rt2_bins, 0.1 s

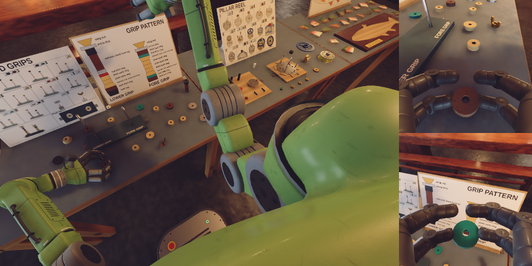R 749 -214 1209, 82 27 -50, 31 -95 0, 8, tips 18 -16 128, 18 8 127, -18 24 130, -18 -23 130. L 513 146 826, 21 -84 -50, -97 -25 1, 16, tips 18 16 129, 18 -15 128, -18 -23 130, -18 24 130. Base. Camera 93 -35 1462, 46 -27 -85, -51 -86 0

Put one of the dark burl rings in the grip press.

0 128 128 128 128 128 128 240 128 128 128 128 128 128 128 128 128 128 128 128 131 124 139 128 128 120 224 128 128 128 128 128 128 128 128 128 128 128 128 128 128 128
